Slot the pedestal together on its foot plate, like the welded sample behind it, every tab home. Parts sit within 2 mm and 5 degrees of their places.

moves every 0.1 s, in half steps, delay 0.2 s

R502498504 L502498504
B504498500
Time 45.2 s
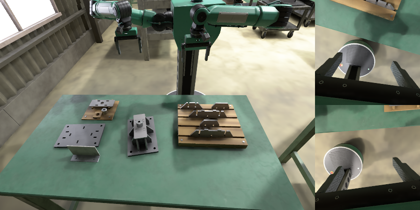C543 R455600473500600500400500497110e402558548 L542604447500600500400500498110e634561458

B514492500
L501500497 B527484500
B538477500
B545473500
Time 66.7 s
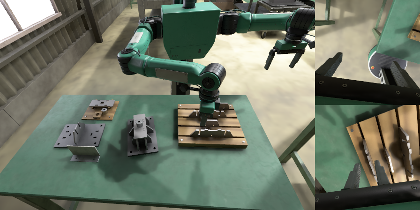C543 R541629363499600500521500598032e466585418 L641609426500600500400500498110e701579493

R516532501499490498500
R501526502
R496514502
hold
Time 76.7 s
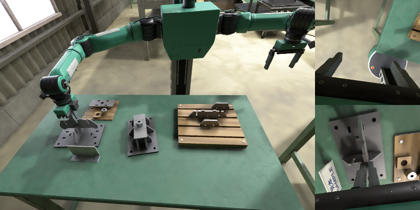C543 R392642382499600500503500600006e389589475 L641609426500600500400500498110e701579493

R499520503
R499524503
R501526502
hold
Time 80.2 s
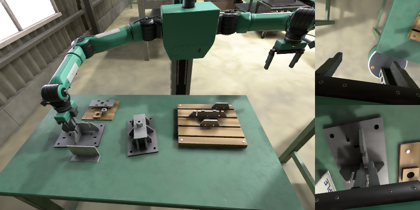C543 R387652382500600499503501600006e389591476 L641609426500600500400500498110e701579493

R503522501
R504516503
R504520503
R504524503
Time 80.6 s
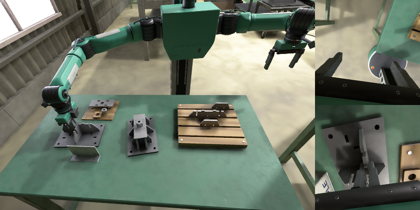C543 R387654382500600500503500600006e389591475 L641609426500600500400500498110e701579492

R504526503
hold
hold
R504518503501500502514
R504508503
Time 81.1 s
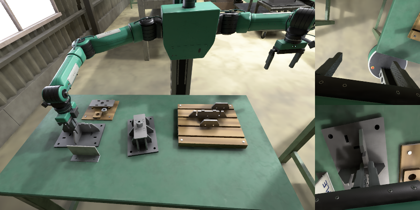C543 R387654382500600499503501600006e389592475 L641609426499600500400499498110e701579492

R503498501
R499482503
R500486504
hold
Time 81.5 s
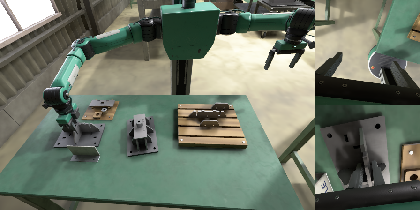C543 R388654382499600500502500600020e389592475 L641609426500600500400500498110e701579492

hold
hold
hold
hold
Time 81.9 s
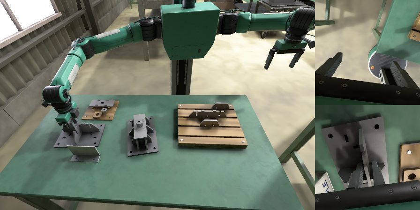C543 R388653382499600500503500600020e389591476 L641609426500600500400500498110e701579493

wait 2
R499472503
R501442502
R513420503
R529412503
R556422505
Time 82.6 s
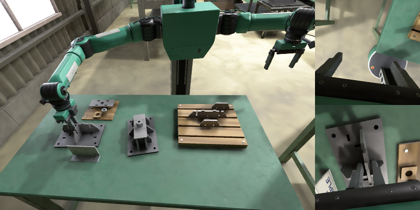C543 R387647382499600499503501600020e389590476 L641609426500600500400500498110e701579493

R583444505502502499503
R598464507e506488486
R605478507
R606488509
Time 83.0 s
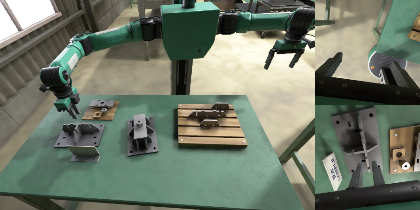C543 R399632383499600500503500600021e389586475 L641609426500600500400500498110e701579493

R606496509
R606498509499502498500
R607498508
R607498508499500498503
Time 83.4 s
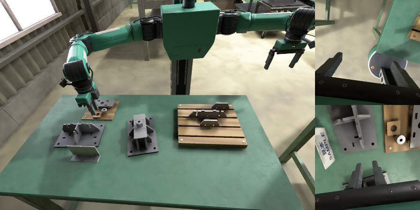C543 R422629384499600500503500600023e391586471 L641609426500600500400500498110e701579493

R607498508500500500500e527496455
R606498509
R605498507
R605500507499502498500
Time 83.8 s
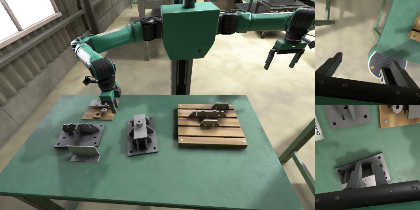C543 R446629386499600500504500600026e395586463 L641609426500600500400500498110e701579493

R606500509
R606498509500502500503
R606498509
R605498507
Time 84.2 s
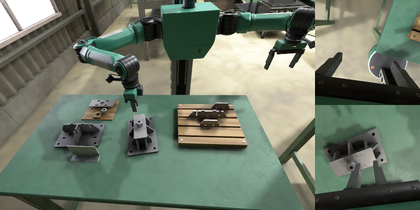C543 R469629387499600500505501600026e403586452 L641609426500600500400500498110e701579493

R603498508e561496444
R603498508e565494447 Le499494498
R606498509
R606498509499502498503
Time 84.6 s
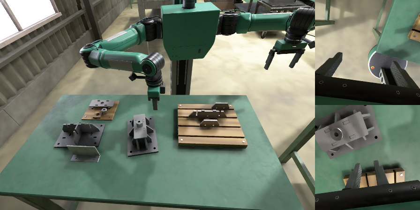C543 R493629389499600500506500600029e416586440 L641609426500600500400500498110e701580492

R604502510
R603500508
R603500508
R603500508
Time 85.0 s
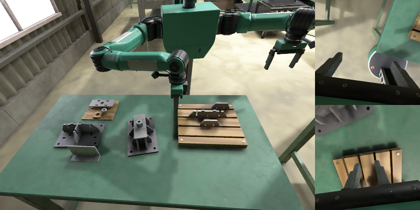C543 R516629390499600500507500600032e432586429 L641609426500600500400500498110e701578493

R603502508499502498500
R596504508
R584508507499500498503
R562518507
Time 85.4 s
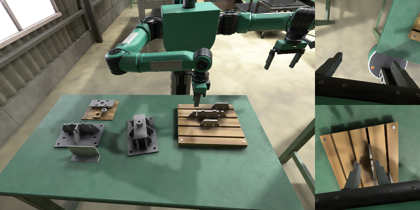C543 R539629392499600500508500600032e452586421 L641609426500600500400500498110e701578493

R537530506
R515532503
R501526502
R496514502
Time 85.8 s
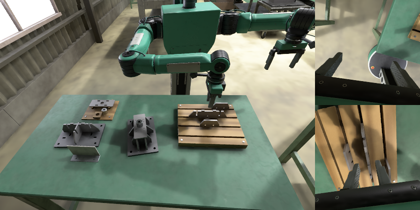C543 R554634393500600500508500600035e465588418 L641609426499600500400499498110e701578493

hold
hold
hold
hold
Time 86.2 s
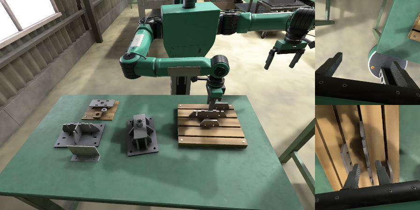C543 R554638393500600500508500600035e465590418 L641609426499600500400499498110e701578493

hold
R496498502
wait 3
R498514501
R497528499502502499490
R496536502
R496536502500500500485
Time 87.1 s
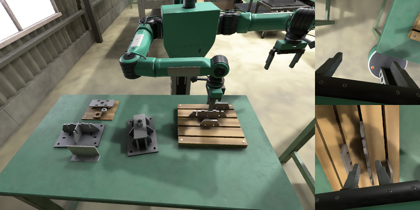C543 R554639393500600500508500600035e465591418 L641609426499600500400499498110e701578493

R497530504
R499520503
R499510503
R498502501
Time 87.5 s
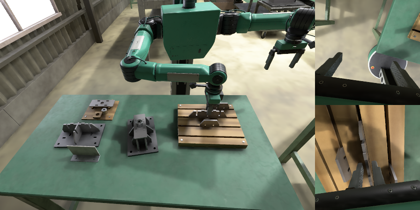C543 R554647393500600501508499600020e465595419 L641609426499600500400499498110e701578493

hold
R498498501500500500480
hold
hold
hold
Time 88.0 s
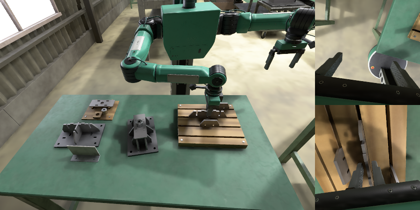C543 R554648392500600501508500600020e465596419 L641609426499600500400499498110e701578493

hold
hold
hold
hold
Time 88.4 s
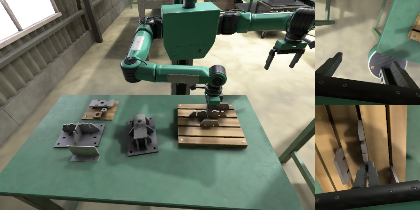C543 R554648392500600500508500600006e465596419 L641609426499600500400499498110e701578493

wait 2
R497476504
R499452503
R498422501
R494402501
R474400497
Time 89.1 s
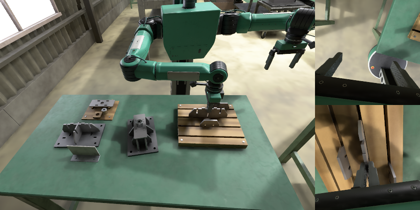C543 R554639392500600501508499600006e465591418 L641609426499600500400499498110e701578493

R448414495
R422438492
R405458490500498500500
R398474489
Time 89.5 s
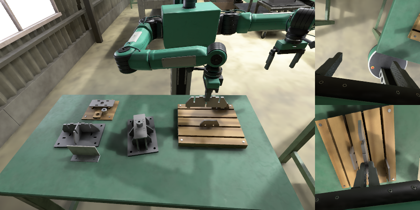C543 R546623392500600500508500600006e460584419 L641609426499600500400499498110e701578493

R396484490
R396490490
R396494490
R396496490500498500500
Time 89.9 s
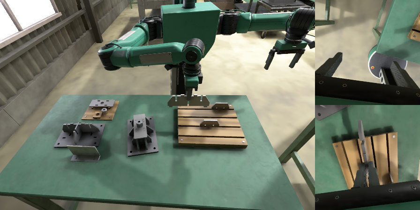C543 R524618389500600500507500600006e443582424 L641609426499600500400499498110e701578493

R396496490
R394496491
R394496491e436496546
R396496490
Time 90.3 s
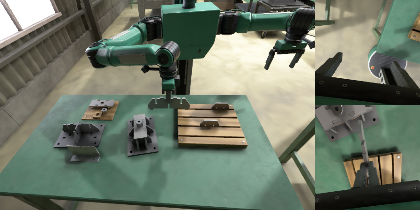C543 R502618386500600500506500600006e426583433 L641609426499600500400499498110e701578493

R398494489500498500500
R398494489
R396494490
R396494490
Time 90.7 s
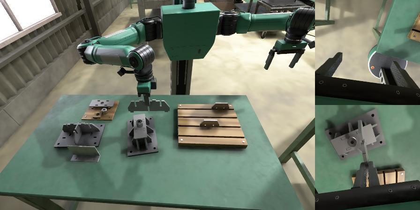C543 R479618383500600500505500600006e412583443 L641609426500600500400500498110e701579493

R396496490
R396496490
R398496489
R399496491500498500500e476494532
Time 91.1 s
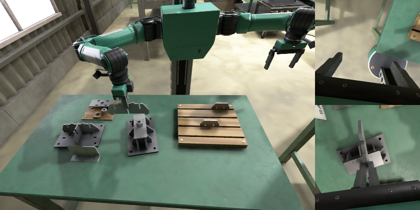C543 R453618380500600500505500600006e401583455 L641609426500600500400500498110e701579493

R399496491
R396494490
R396496490499500503500
R398496489
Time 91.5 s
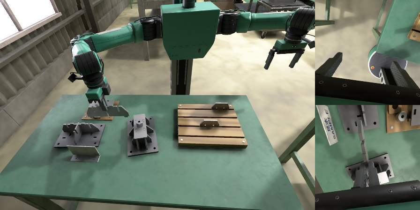C543 R433618377501600501504499600006e397583461 L641609426500600500400500498110e701578493

R401496490500498500500
R399500491
R402504492
R412512491
